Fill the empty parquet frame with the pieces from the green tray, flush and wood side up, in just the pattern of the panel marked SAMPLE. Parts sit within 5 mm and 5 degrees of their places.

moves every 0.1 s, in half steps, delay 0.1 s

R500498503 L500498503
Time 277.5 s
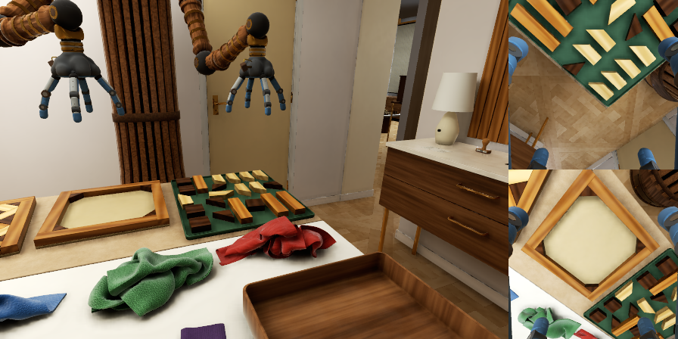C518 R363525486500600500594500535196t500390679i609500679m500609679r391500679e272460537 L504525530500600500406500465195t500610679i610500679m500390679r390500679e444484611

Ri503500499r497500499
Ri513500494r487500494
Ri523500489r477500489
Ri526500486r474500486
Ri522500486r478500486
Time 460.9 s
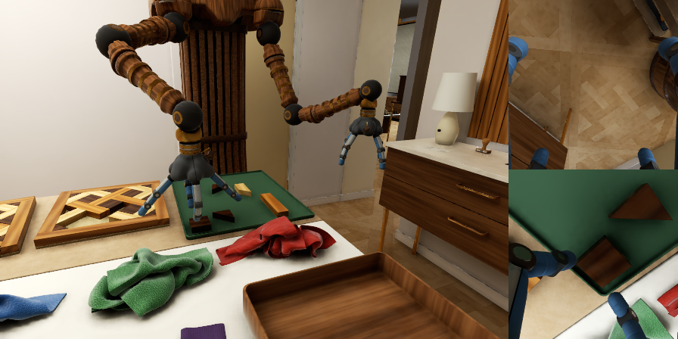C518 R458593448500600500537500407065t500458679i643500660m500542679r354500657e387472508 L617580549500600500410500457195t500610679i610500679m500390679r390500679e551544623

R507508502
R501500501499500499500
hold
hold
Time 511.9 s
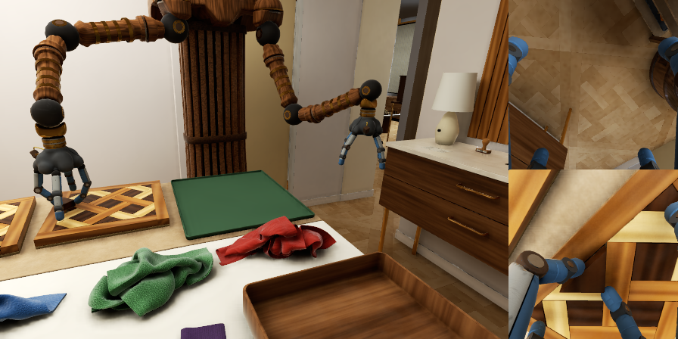C518 R349594465500600500592500539036t500472678i616500676m500528678r383500677e322463546 L617580549500600500410500456195t500610679i610500679m500390679r390500679e551544622

R508502506492502521500e509502489
R511504506491502522500e510506488
R507506505494500514500
R504508504
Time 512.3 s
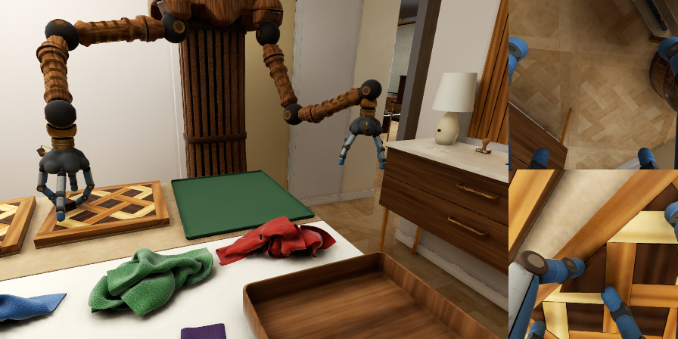C518 R350595465489599496592512537036t500472678i616500676m500528678r383500677e322463545 L617580549500600500410500456195t500610679i610500679m500390679r390500679e551544622

R504504504500500500500
R507500505
hold
R503498503502500496500
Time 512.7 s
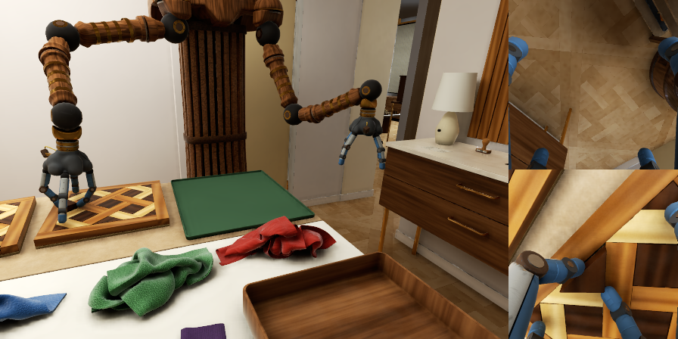C518 R351596465487599495592514537036t500472678i616500676m500528678r383500677e323464545 L617580549500600500410500456195t500610679i610500679m500390679r390500679e551544622

R499500501505500487500
R494502500506500483500
R494502500506500483500
R496500498503500489500
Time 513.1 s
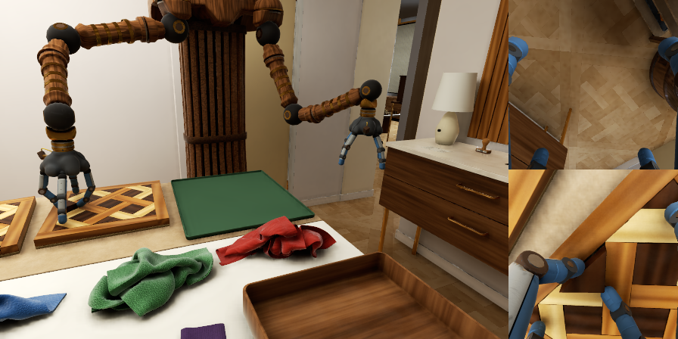C518 R351597465495600498592506538036t500472678i616500676m500528678r383500677e322466546 L617580549500600500410500457195t500610679i610500679m500390679r390500679e551544622

R500498500500500494500
hold
hold
R500498503t500510495m500486493r501500500
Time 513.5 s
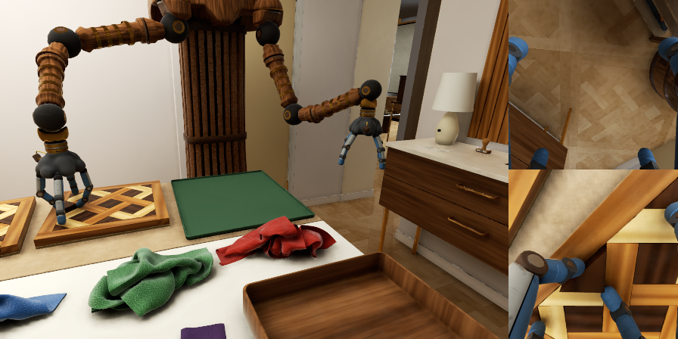C518 R350597465500600500593500538036t500472678i616500676m500528678r383500677e322469548 L617580549500600500410500456195t500610679i610500679m500390679r390500679e551544622

R500500503t500504498m500494497
R500498503t500499500m500501500r499500500
R501494501t500499500r499500500
R501486501t500498500m500501500
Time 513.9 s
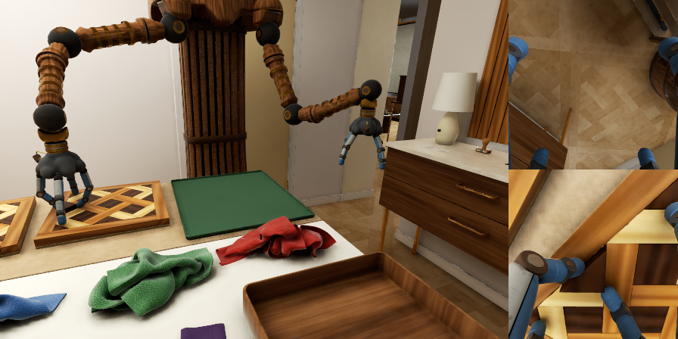C518 R350597465500600500593500538038t500471679i616500676m500529678r384500677e322469548 L617580549500600500410500456195t500610679i610500679m500390679r390500679e551544622

R500480503t500498500m500502500
R500472503t500496500i502500499m500504500r498500499
R501458504t500491500i514500493m500509500r485500492e497472494
R505422506500506500500i520500488r479500487e490446501
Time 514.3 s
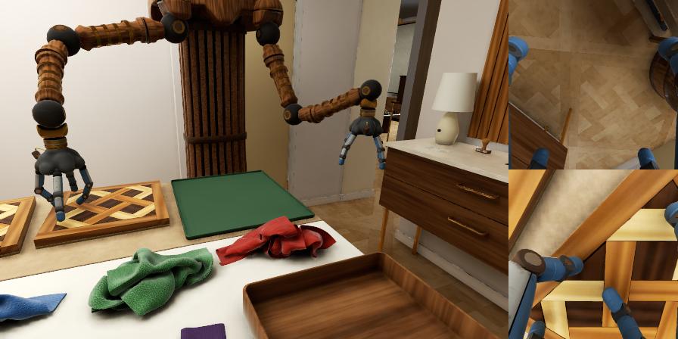C518 R350593465500600500593500538045t500467679i617500676m500532679r382500677e320464548 L617580549500600500410500456195t500610679i610500679m500390679r390500679e551544622

R510390508500514500500i517500490m500506500r480500487e484428509
R519394512501526499500i515500490r485500488
R528416515501538499500i510500493r490500492
R536442519501552499500i509500493m500501500e499462499
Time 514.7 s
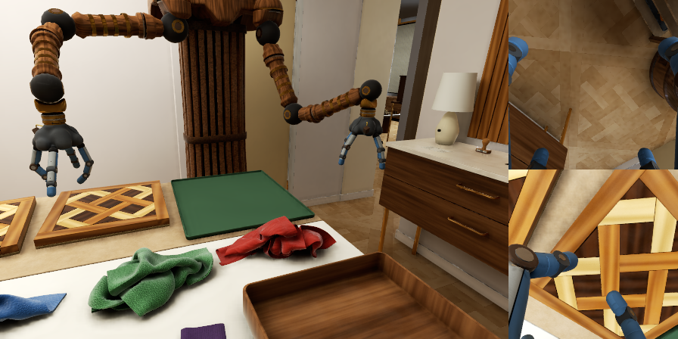C518 R352574466500600499596500527059t500460679i637500665m500539679r361500664e317452551 L617580549500600500410500456195t500610679i610500679m500390679r390500679e551544623

R544466525501562499500r496500497
R550484525501568499500
R550494528501570499500e509498486
R550498528501570499500i501500499e511494485
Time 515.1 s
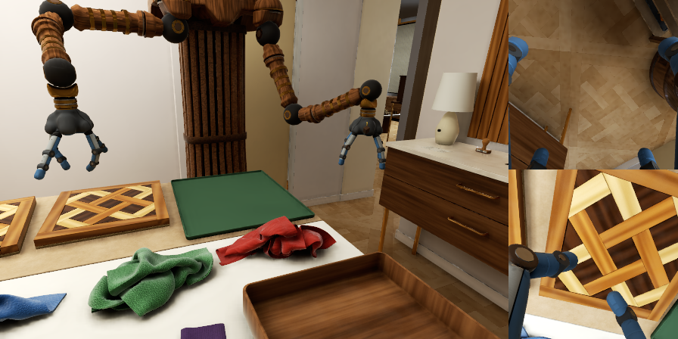C518 R361566471500600499598500481060t500460679i645500658m500540679r354500658e316445552 L617580549500600500410500456195t500610679i610500679m500390679r390500679e551544622

R550498528500570500500
R550498528500570500500
R550496528501568499500
R550498528501568499500e511506485
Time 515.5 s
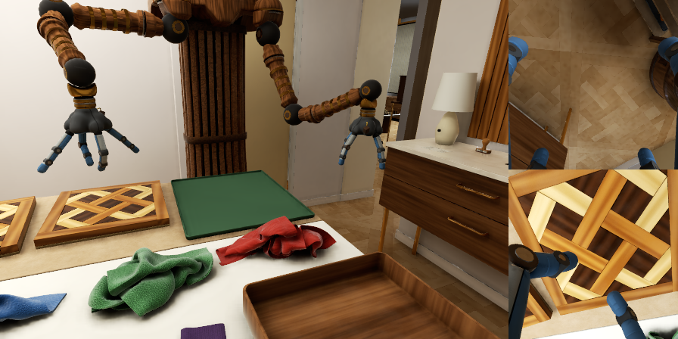C518 R372566476500600499574500432060t500460679i646500658m500540679r354500658e317444550 L617580549500600500410500456195t500610679i610500679m500390679r390500679e551544622

R550498528500570500500e511504485
R550498528500570500500e511508485
R550498528501570499500e512512484
R547498525500566500500e509514486
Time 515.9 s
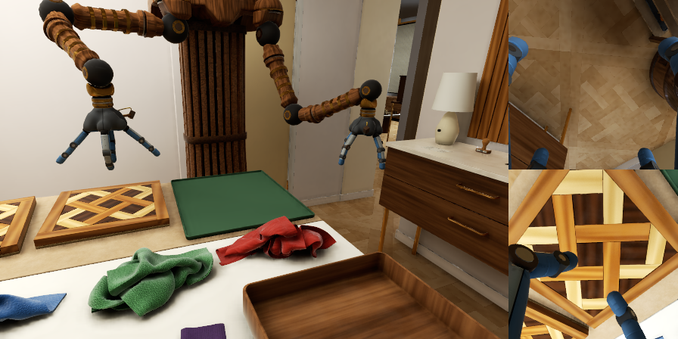C518 R383566482500600500528500404060t500460679i646500658m500540679r354500658e319445548 L617580549500600500410500456195t500610679i610500679m500390679r390500679e551544622

R544498525500560500500e508514488
R536498521500548500500e506516492
R526496517500536500500e506512492
R515498511500524500500e505504493
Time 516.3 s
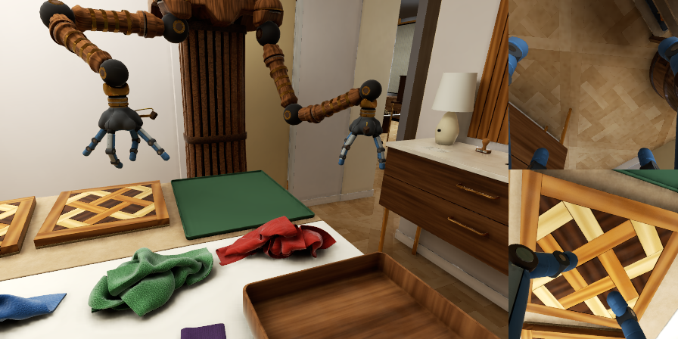C518 R393566487500600500482500402060t500460679i646500658m500540679r354500658e321448546 L617580549500600500410500456195t500610679i610500679m500390679r390500679e551544623

R510498508500514500500
hold
hold
hold
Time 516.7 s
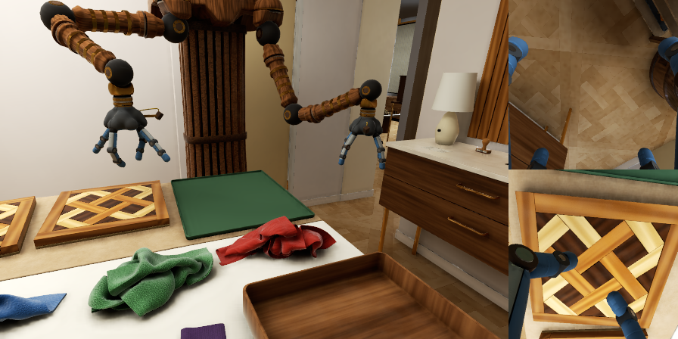C518 R395565488499600500469500405060t500460679i646500658m500540679r354500658e321448545 L617580549500600500410500456195t500610679i610500679m500390679r390500679e551544622

hold
hold
hold
hold
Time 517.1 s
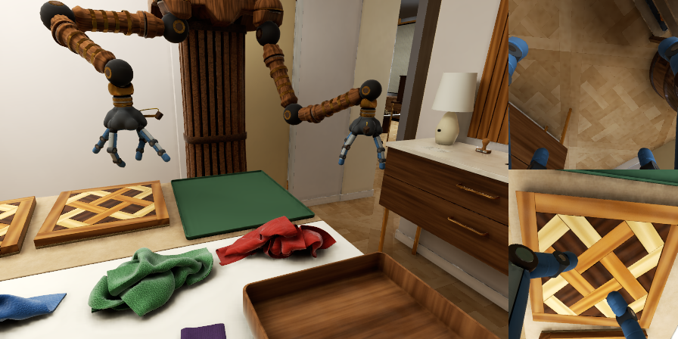C518 R395565488499600500470500405060t500460679i646500658m500540679r354500658e321448545 L617580549500600500410500456195t500610679i610500679m500390679r390500679e551544622

hold
hold
hold
hold
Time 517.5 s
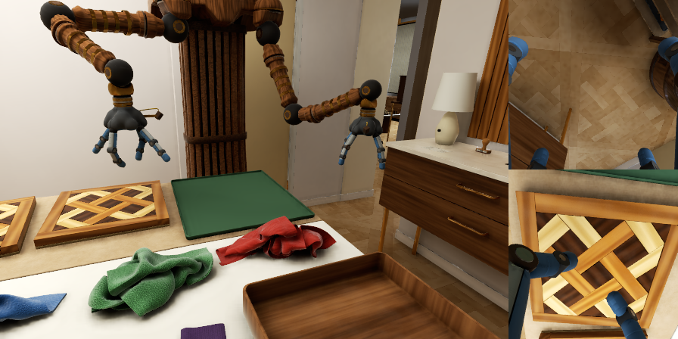C518 R395565488499600500470500405060t500460679i646500658m500540679r354500658e321448545 L617580549500600500410500456195t500610679i610500679m500390679r390500679e551544622

done
